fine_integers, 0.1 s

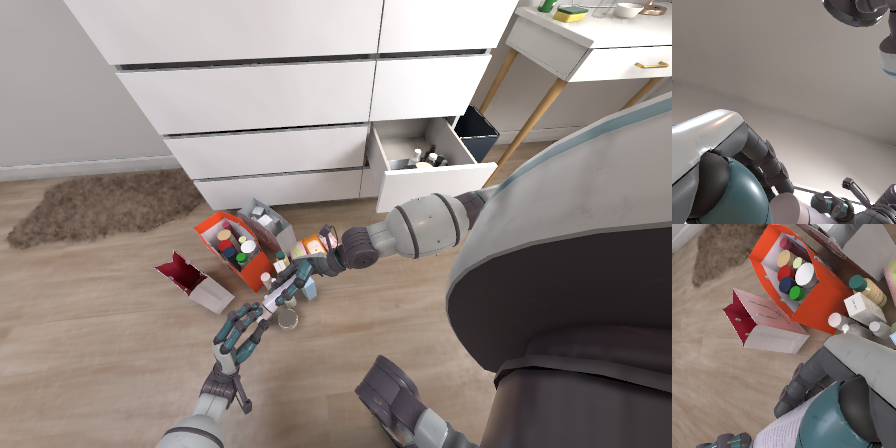R 524 -113 424, 8 98 -18, 71 -18 -69, 38, tips 22 27 153, 30 85 154, 6 87 155. L 525 -46 411, -4 -98 17, -26 -16 -95, 32, tips 22 -30 153, 29 -83 154, 6 -81 154. Camera 284 -57 1023, 36 -45 -82, -78 -62 0
52376,-11257,42374,-16760,-6334,-6359,3789,2180,2739,15313,3003,8478,15437,611,8658,15474,52527,-4566,41117,2021,-18740,22238,3165,2162,-2991,15321,2941,-8274,15437,605,-8119,15431

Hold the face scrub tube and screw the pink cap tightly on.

52262,-11331,42253,-17512,-2536,-3035,2284,2329,4967,14815,2882,7085,15056,717,7651,15152,52548,-4793,41022,-2898,-20887,25128,1642,2357,-5290,14721,2850,-6788,15027,597,-7343,15184
